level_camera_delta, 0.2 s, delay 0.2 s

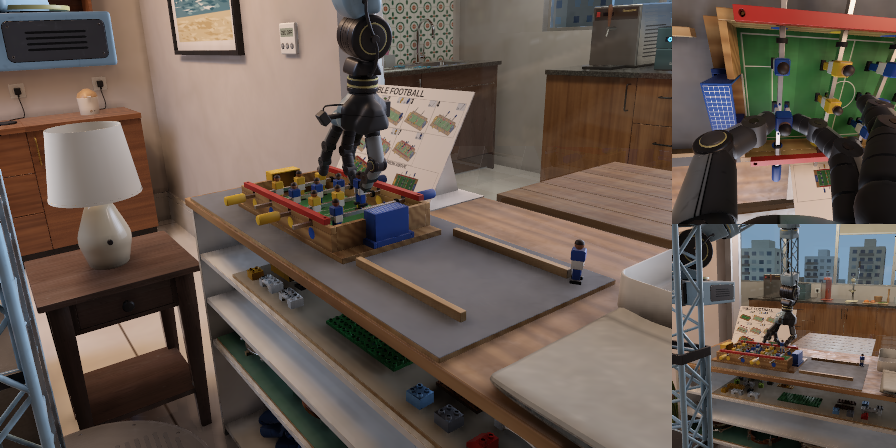R 33 288 1120, -6 99 10, -52 -12 84, 15, tips 0 -21 175, 30 95 176, 0 17 177, -30 95 176. Base. Camera 420, -2 32 95, 100 6 0

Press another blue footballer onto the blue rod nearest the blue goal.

R500515501500500500485t500518493i500500500m500473488r500500500 B500500500
